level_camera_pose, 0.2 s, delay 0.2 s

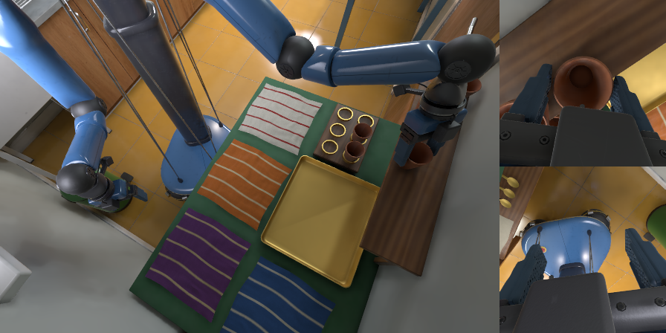R -452 715 182, 0 100 0, -96 0 -27, 94. L 351 527 235, 10 94 -33, -96 0 -29, 69. Base. Camera 796, -7 92 38, 100 8 0
R387679295500600500404500473094 L588632309510594467404500471069 B500500500

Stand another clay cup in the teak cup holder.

R387679296 L588632309510594467404500471059
